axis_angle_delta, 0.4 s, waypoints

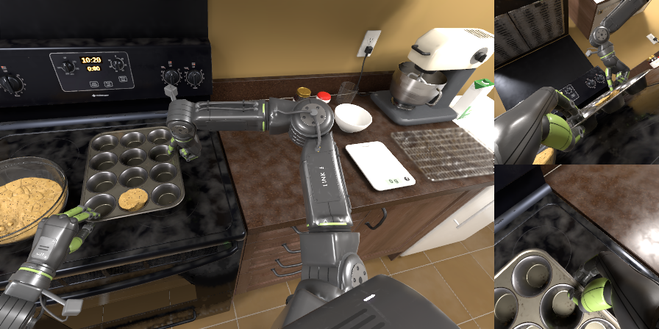R 573 -375 988, 56 27 -78, -32 -81 -50, 0, tips 17 40 124, 22 55 124, 7 52 125, -10 43 56, -22 41 51. L 576 -89 992, 28 -76 -58, -22 54 -81, 0, tips 15 -38 122, 23 -53 125, 7 -52 126, -10 -43 56, -22 -42 51. Camera 141 35 1570, 27 -62 -73, -86 -49 10

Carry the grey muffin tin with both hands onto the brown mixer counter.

right position: -1.0 -0.9 0.1; rotation: -0.22 -0.90 0.38 0.2; thumb: 0.1 3.4 -1.9; index: -0.1 -1.3 -0.6; middle: -0.3 -1.7 -1.1; ring: 0.0 0.0 0.0; little: 0.1 0.0 0.1
left position: -0.8 -0.8 0.1; rotation: -0.74 -0.62 0.26 0.8; thumb: 0.5 -3.0 -1.5; index: -0.4 2.0 -1.0; middle: -0.3 2.0 -1.4; ring: 0.0 0.0 0.0; little: 0.0 0.1 0.0
